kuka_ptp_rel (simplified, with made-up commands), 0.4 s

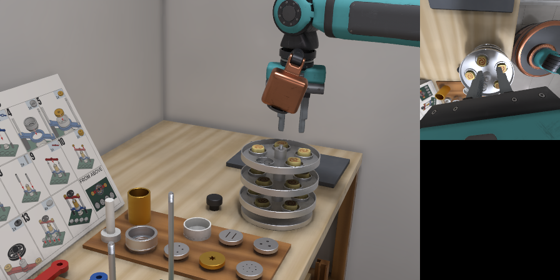R joints 35 -6 97 0 89 -118, 499 -310 184, 1 0 -100, -99 13 0, 29. Camera 623 743 536, 3 -94 -35, -100 -4 2

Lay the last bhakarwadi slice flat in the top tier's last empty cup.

PTP_REL {A1 6.77, A2 5.63, A3 -2.66, A4 0.20, A5 -2.83, A6 -1.48}
